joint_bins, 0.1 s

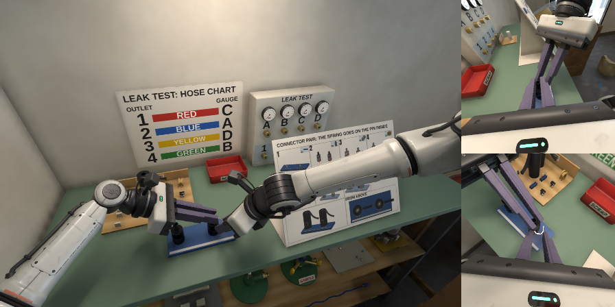R joints 98 36 -126 105 -122 30 -130, 538 -91 48, 43 37 -82, 64 -77 -1, 24. L joints 46 14 -42 67 89 -67 -65, 549 -61 83, 3 -86 -51, -100 -3 0, 12. Torso joints 390. Base. Camera 156 -21 557, 80 -19 -56, -23 -97 0

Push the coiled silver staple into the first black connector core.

126 130 132 128 130 131 124 37 128 128 128 129 128 128 129 17 127 128 128 128
